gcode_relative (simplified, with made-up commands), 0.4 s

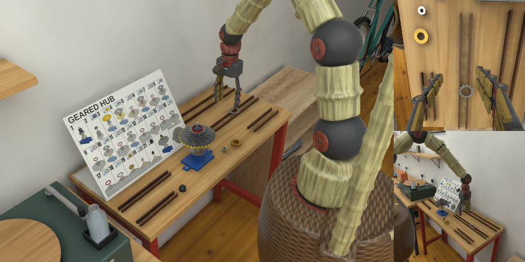R 462 -385 117, 0 1 -100, 97 -22 0, 68. Base. Camera 55 821 919, 33 -73 -60, -91 -41 -1

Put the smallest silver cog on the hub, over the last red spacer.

G91 G1 X-5.3 Y-72.6 Z-41.1 A0.2 B0.3 C-2.1 S68.1
